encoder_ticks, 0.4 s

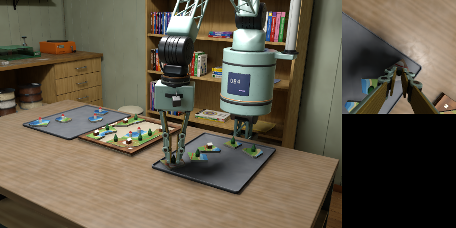R joints -7 64 75 0 41 -20, 966 121 841, 0 0 -100, 45 -89 0, 15. Torso joints 239. Camera 1838 663 1298, -81 -51 -29, -54 84 2
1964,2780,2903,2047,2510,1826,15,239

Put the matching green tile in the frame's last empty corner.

1966,2767,2920,2047,2506,1835,0,239
